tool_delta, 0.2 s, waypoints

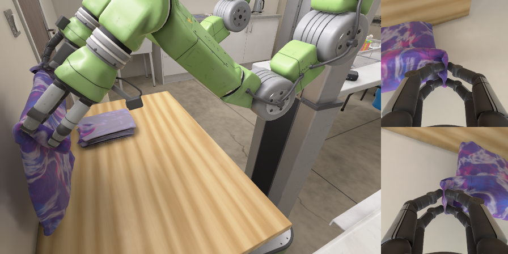R -379 194 568, -65 69 -33, 61 21 -76, 0, tips 19 -9 144, 18 7 144, -18 9 144, -18 -7 144. L -226 194 265, -65 69 -33, 26 -21 -94, 0, tips 18 9 144, 18 -6 142, -18 -9 144, -18 7 144. Base. Camera 518, 1 57 82, 100 -1 0

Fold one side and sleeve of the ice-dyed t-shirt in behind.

R514504511499504500500t499523487i500469480m500468479r500530481 L514496510501504500500t500478487i500529482m500531480r500469480 B500500500
